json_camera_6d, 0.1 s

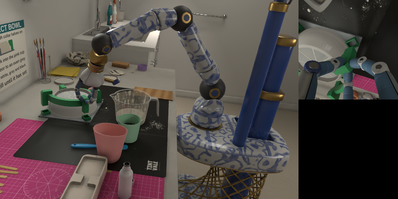R -252 0 1018, -35 77 54, -38 41 -83, 14, tips 0 -16 145, 9 6 144, -15 9 146. Base. Camera 549, 10 -91 -41
{"arm": {"position": [-0.252, 0.000, 1.018], "rotation": [0.856, 0.495, -0.149, -0.381, 0.409, -0.829], "gripper": 0.014, "thumb": [0.000, -0.016, 0.145], "index": [0.009, 0.006, 0.144], "middle": [-0.015, 0.009, 0.146]}, "base": [0.000, 0.000, 0.000]}

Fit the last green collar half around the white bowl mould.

{"arm": {"position": [-0.251, 0.008, 1.022], "rotation": [0.863, 0.488, -0.130, -0.366, 0.428, -0.826], "gripper": 0.014, "thumb": [-0.001, 0.013, 0.126], "index": [-0.006, -0.004, 0.134], "middle": [0.014, -0.021, 0.113]}, "base": [0.000, 0.000, 0.000]}
